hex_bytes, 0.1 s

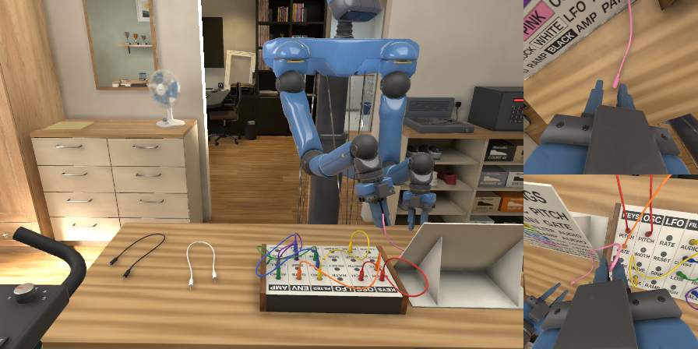R 350 467 865, 26 92 -29, -93 16 -34, 10. L 541 579 1037, 0 97 -24, -75 16 64, 28. Base. Camera 1469, 0 35 94, 100 -1 0

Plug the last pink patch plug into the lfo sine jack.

800800800800800800FFF7F27FE7FA7EA7E3852B3B800800800
